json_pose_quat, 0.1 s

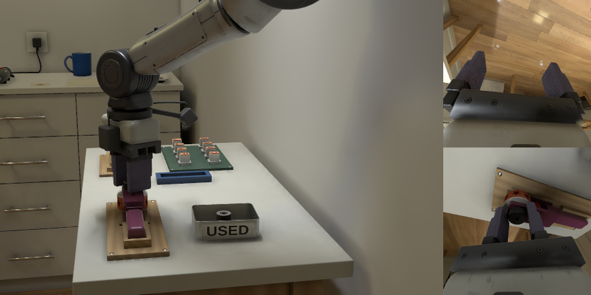R 354 -410 59, 0 0 -100, -94 -34 0, 33. L 444 -68 212, 0 0 -100, 0 100 0, 94. Camera -576 -236 344, 92 -32 -24, -33 -94 1
{"right": {"position": [0.354, -0.410, 0.059], "rotation": [0.001, 0.819, -0.574, 0.000], "gripper": 0.033}, "left": {"position": [0.444, -0.068, 0.212], "rotation": [0.000, 0.000, 1.000, 0.000], "gripper": 0.094}}

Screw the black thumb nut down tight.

{"right": {"rotation": [0.001, 0.893, -0.451, 0.000]}}
